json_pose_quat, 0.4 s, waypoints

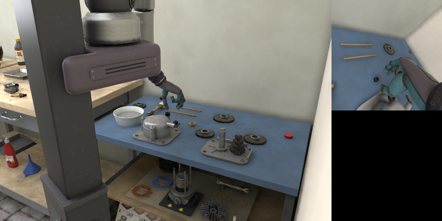R 495 262 92, 1 0 -100, 87 -50 1, 35, tips 15 22 124, 24 72 125, 6 72 125, -10 40 66, -21 39 60. Base. Camera -314 -638 572, 60 70 -38, 76 -65 -1
{"arm": {"position": [0.495, 0.262, 0.092], "rotation": [0.002, 0.866, 0.500, 0.003], "gripper": 0.035, "thumb": [0.015, 0.022, 0.124], "index": [0.024, 0.072, 0.125], "middle": [0.006, 0.072, 0.125], "ring": [-0.010, 0.040, 0.066], "little": [-0.021, 0.039, 0.060]}, "base": [0.000, 0.000, 0.000]}

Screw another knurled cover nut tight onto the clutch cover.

{"arm": {"position": [0.498, 0.262, 0.050], "rotation": [0.000, 0.711, 0.703, 0.003], "thumb": [0.014, 0.022, 0.125], "middle": [0.007, 0.071, 0.126]}}
